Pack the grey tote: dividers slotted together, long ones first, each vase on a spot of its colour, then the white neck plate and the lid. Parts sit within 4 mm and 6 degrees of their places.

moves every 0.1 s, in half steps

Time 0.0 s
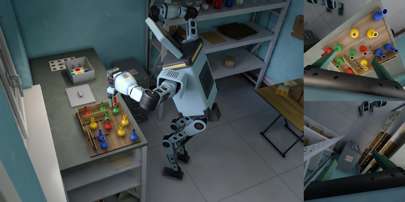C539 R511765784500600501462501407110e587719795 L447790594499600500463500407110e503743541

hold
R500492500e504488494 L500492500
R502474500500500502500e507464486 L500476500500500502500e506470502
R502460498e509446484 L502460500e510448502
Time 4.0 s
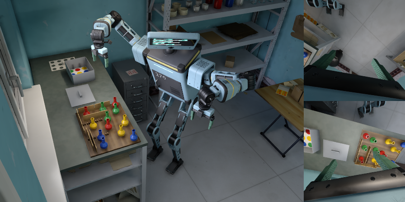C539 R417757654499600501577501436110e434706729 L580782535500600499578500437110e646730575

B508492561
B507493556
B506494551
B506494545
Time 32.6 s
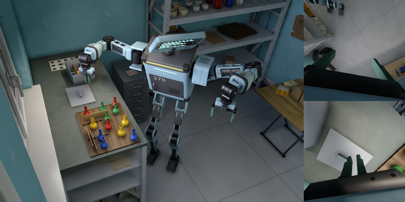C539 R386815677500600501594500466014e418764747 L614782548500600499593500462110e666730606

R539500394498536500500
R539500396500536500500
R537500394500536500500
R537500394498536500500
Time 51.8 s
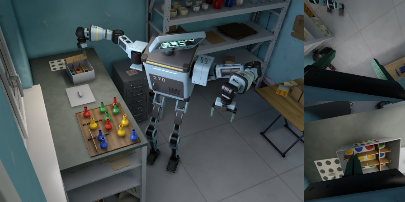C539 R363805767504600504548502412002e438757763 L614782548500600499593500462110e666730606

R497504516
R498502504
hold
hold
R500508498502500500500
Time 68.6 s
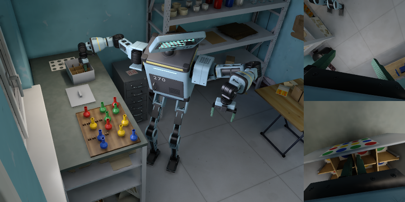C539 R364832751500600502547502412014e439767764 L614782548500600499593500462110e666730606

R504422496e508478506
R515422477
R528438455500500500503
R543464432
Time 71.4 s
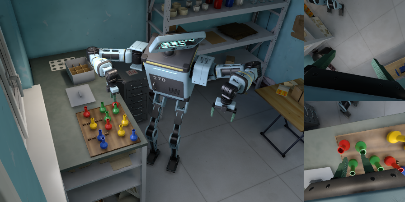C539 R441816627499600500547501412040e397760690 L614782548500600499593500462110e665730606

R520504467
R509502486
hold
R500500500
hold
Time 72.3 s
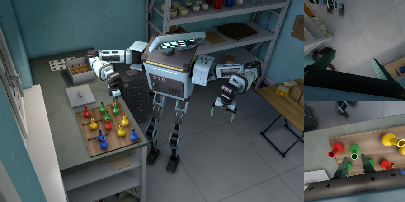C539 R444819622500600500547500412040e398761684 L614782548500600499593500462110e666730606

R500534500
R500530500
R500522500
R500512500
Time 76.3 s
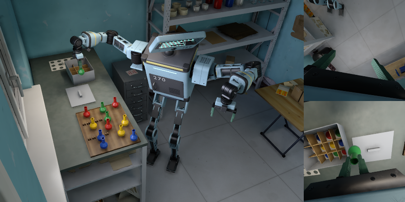C539 R364797708500600501547501412021e425754754 L614782548500600499593500462110e666730606

R427500575
R429500573
R435502567
R443504559
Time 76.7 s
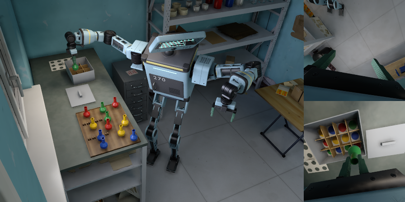C539 R349797725500600501547501412021e422753750 L614782548500600499593500462110e666730606

R458506542
R475506523
R488504509
hold
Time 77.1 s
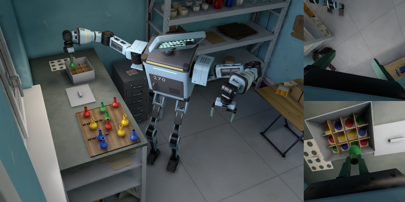C539 R343798732500600502547502412021e418753746 L614782548500600499593500462110e666730606

hold
hold
R498512500
R498530500
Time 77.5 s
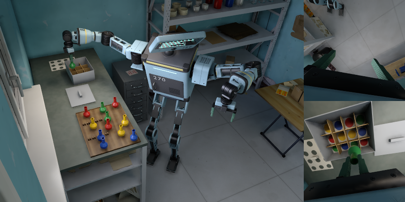C539 R343799732499600502547502412021e418753746 L614782548500600499593500462110e666730606

R498554500e502520504
R500574500500502500500
R500582498
R500578500
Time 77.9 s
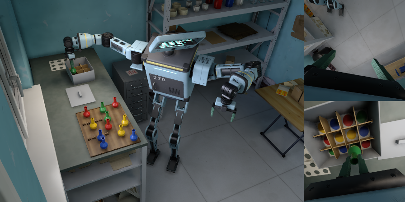C539 R343814732500600502546502411021e418757747 L614782548500600499593500462110e666729606

R500560500
R500540500
R500526500
R500518500
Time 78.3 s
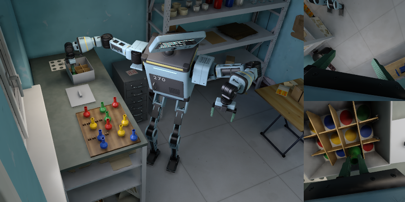C539 R343824732500600502546502411021e418759746 L614782548500600499593500462110e666729606

hold
R500502500
hold
hold
R500500500500500500510
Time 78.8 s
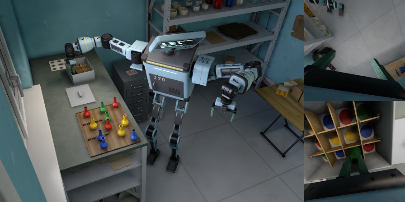C539 R343825732499600502546502411021e418759746 L614782548500600499593500462110e666729606

R500500500500500500509
hold
hold
R500494500
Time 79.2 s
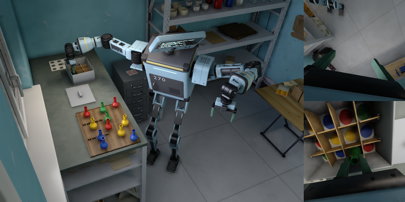C539 R343825732499600502546502411030e418759746 L614782548500600499593500462110e666729606

R500482500
R502462498
R504442494
R511444477
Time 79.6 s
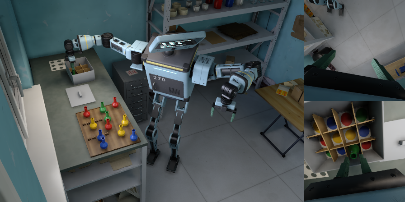C539 R343816731499600502546502411030e419757747 L614782548500600499593500462110e666729606

R524464449
R532484424e506502506
R540494408
R541498402500500500503
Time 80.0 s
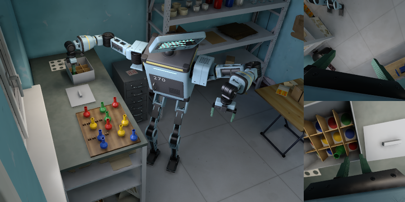C539 R351812713499600502546502411030e420757748 L614782548500600499593500462110e665730606

R543500402
R543502402
R543500400
R543500400e477508473
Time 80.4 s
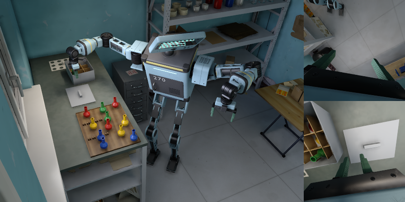C539 R360812692499600502546502411033e417756745 L614782548500600499593500462110e665730606

R543500400e475512469
R543500400
R543500402
R543500402498498498503
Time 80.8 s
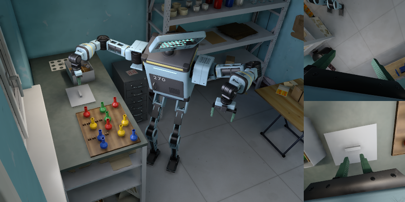C539 R369812673499600502546502411033e411758737 L614782548500600499593500462110e665729606

R543498400
R543500400500500500500
R543500402
R543500402
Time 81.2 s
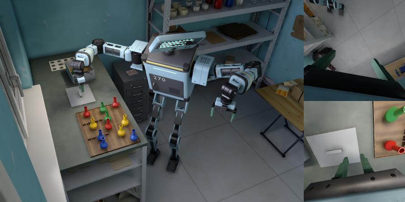C539 R379812648499600501547502412036e404759723 L614782548500600499593500462110e665729606

R541498400
R541498400
R543500402
R545500402498500500503
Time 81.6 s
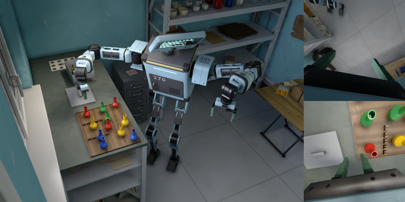C539 R389812627499600501547501412038e398761705 L614782548500600499593500462110e665729606

R543500400
R543500400e497502402
R543500402e503498400
R543498400e509500401
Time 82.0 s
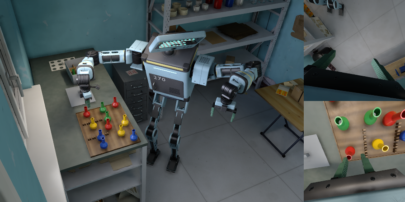C539 R397812607499600500547501411039e398762684 L614782548500600499593500462110e666729606

R543500402e515502401
R542502406
R538506414
R529512435
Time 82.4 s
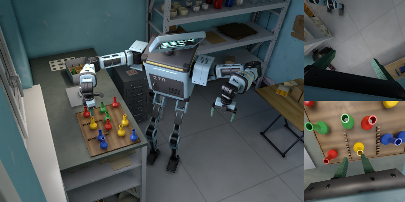C539 R406813587499600500547501412039e402763664 L614782548500600499593500462110e665730606

R514520465
R505520488
hold
R500502500
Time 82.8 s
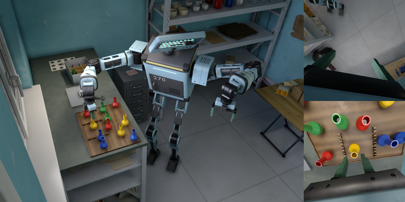C539 R408816582499600500547501412039e404764659 L614782548500600499593500462110e665730606

hold
hold
R500508502
R500518502
R500530500500500498500
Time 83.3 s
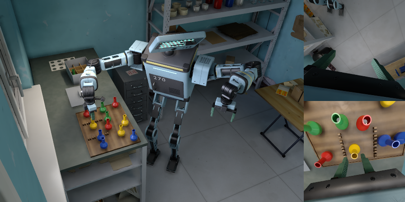C539 R408818583499600500547500412039e404765660 L614782548500600499593500462110e666730606

R500534500
R500530500
R500522500
R500514500
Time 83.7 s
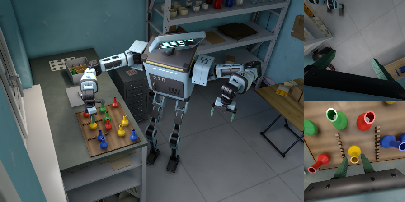C539 R408824583500600500547500412039e404768660 L614782548500600499593500462110e666730606

hold
hold
R500500500500500500461
hold
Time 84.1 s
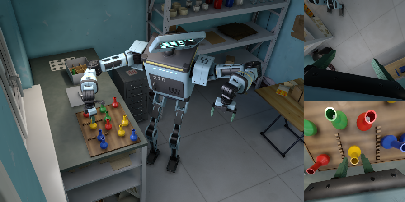C539 R408825583500600500547500412031e404768660 L614782548500600499593500462110e666730606

hold
hold
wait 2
R500488500
R500470500
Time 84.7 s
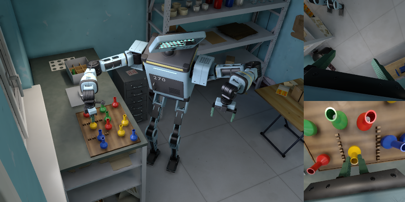C539 R408825583500600500547500412021e404768660 L614782548500600499593500462110e666730606

R498444506e494472508
R497424518e493464512
R492416538e487466531
R485418559e482470551
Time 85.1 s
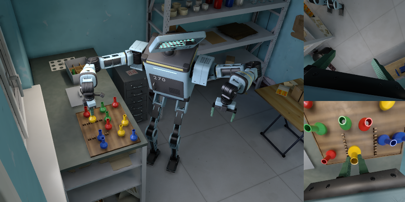C539 R408812585500600500547500412021e402762663 L614782548500600499593500462110e666729606

R478436579e479478569
R474450591e480484581
R473468599
R471480601
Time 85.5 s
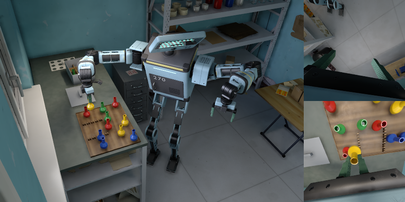C539 R402798606499600500546500411021e398758681 L614782548500600500593500462110e666730606

R471490601
R471496603
R471498605
R471500605
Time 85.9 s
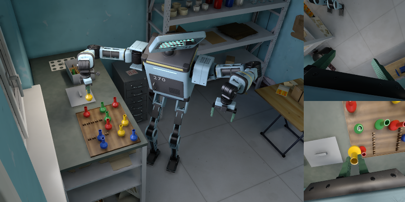C539 R396797625500600500546500411021e398759703 L614782548500600499593500462110e666730606

R473502603
R471500603
R471500603
R471500603e536506584
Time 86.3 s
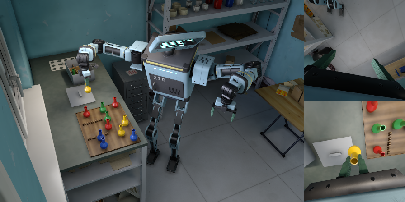C539 R389797651500600500547500411021e404758725 L614782548500600499593500462110e666730606

R473500603
R471500603
R471500603
R471500603e551488566
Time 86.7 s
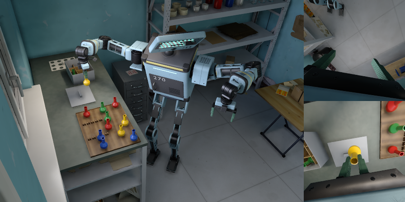C539 R383797674500600500547500412021e414759742 L614782548500600499593500462110e666730606

R473500603e553476560
R473500603e555472555
R471498603
R471500603
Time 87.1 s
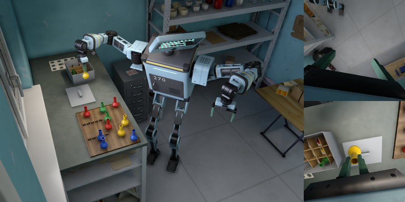C539 R377797696500600500547500412021e426755754 L614782548500600499593500462110e666730606

R471502603
R471500603e537502528
R471500603e531504523
R471500603e525502517
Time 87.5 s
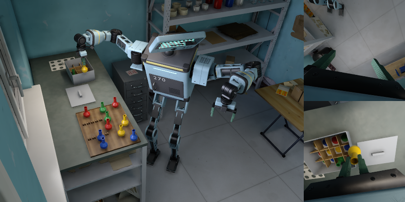C539 R371797719500600500547500412021e434755760 L614782548500600499593500462110e666730606

R471500603
R471500601
R473500603502500502500
R473500603
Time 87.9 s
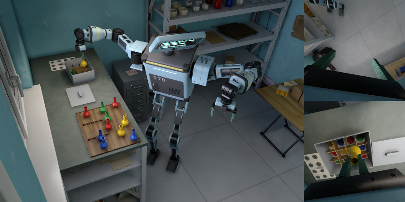C539 R364797742500600501547501412021e438754762 L614782548500600499593500462110e666730606

R471500601
R471502599
R472504591
R476504581
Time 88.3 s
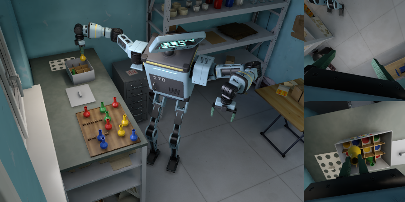C539 R358797764500600501547501412021e435753761 L614782548500600499593500462110e666730606

R483504559
R490504535
R495504514
hold
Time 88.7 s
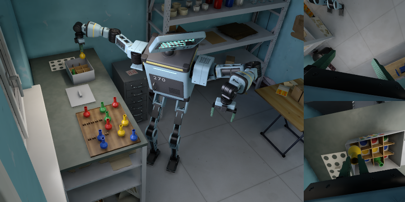C539 R356798772500600502547502412021e431753758 L614782548500600499593500462110e666730606

hold
hold
R498512500
R496530500500500502500
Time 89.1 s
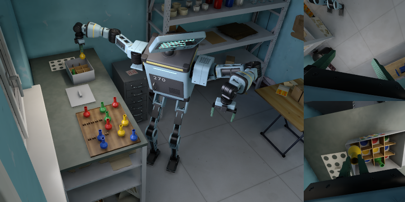C539 R356799773500600502547502412021e431753758 L614782548500600499593500462110e666730606

R496554500
R500574500
R500584498
R500580500
